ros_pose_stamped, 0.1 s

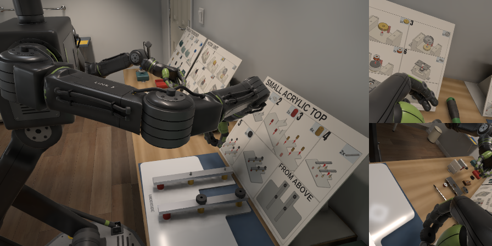R 495 -148 96, 1 2 -100, -43 90 2, 19, tips 15 31 123, 24 65 125, 6 65 124, -10 43 56, -22 42 51. L 453 202 147, 17 -80 -58, -98 -21 0, 20, tips 15 -29 124, 24 -64 125, 6 -64 125, -10 -40 67, -21 -39 60. Base. Camera 230 -824 544, 21 86 -47, 97 -24 0
right_pose: {position: {x: 0.4947, y: -0.1480, z: 0.0959}, orientation: {x: -0.222, y: 0.975, z: 0.010, w: 0.009}}
right_gripper: {position: 0.0188}
right_thumb: {thumb_x: 0.0152, thumb_y: 0.0309, thumb_z: 0.1235}
right_index: {index_x: 0.0241, index_y: 0.0647, index_z: 0.1246}
right_middle: {middle_x: 0.0059, middle_y: 0.0648, middle_z: 0.1244}
right_ring: {ring_x: -0.0100, ring_y: 0.0426, ring_z: 0.0561}
right_little: {little_x: -0.0219, little_y: 0.0417, little_z: 0.0509}
left_pose: {position: {x: 0.4529, y: 0.2024, z: 0.1465}, orientation: {x: 0.692, y: -0.557, z: 0.357, w: 0.289}}
left_gripper: {position: 0.0200}
left_thumb: {thumb_x: 0.0153, thumb_y: -0.0292, thumb_z: 0.1242}
left_index: {index_x: 0.0237, index_y: -0.0642, index_z: 0.1254}
left_middle: {middle_x: 0.0060, middle_y: -0.0641, middle_z: 0.1249}
left_ring: {ring_x: -0.0097, ring_y: -0.0400, ring_z: 0.0665}
left_little: {little_x: -0.0207, little_y: -0.0389, little_z: 0.0597}
base: {forward: 0.0000, left: 0.0000, turn_left: 0.000}

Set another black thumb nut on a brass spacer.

right_pose: {position: {x: 0.4948, y: -0.1723, z: 0.0958}, orientation: {x: -0.302, y: 0.953, z: 0.007, w: 0.005}}
right_gripper: {position: 0.0036}
right_thumb: {thumb_x: 0.0182, thumb_y: 0.0550, thumb_z: 0.1144}
right_index: {index_x: 0.0221, index_y: 0.0527, index_z: 0.1206}
right_middle: {middle_x: 0.0056, middle_y: 0.0523, middle_z: 0.1194}
right_ring: {ring_x: -0.0100, ring_y: 0.0422, ring_z: 0.0563}
right_little: {little_x: -0.0215, little_y: 0.0416, little_z: 0.0510}
left_pose: {position: {x: 0.4528, y: 0.2027, z: 0.1466}, orientation: {x: 0.692, y: -0.557, z: 0.357, w: 0.289}}
left_thumb: {thumb_x: 0.0152, thumb_y: -0.0291, thumb_z: 0.1238}
left_index: {index_x: 0.0238, index_y: -0.0638, index_z: 0.1251}
left_middle: {middle_x: 0.0059, middle_y: -0.0646, middle_z: 0.1254}
left_ring: {ring_x: -0.0099, ring_y: -0.0401, ring_z: 0.0659}
left_little: {little_x: -0.0212, little_y: -0.0390, little_z: 0.0598}
base: {forward: 0.0000, left: 0.0001, turn_left: 0.000}
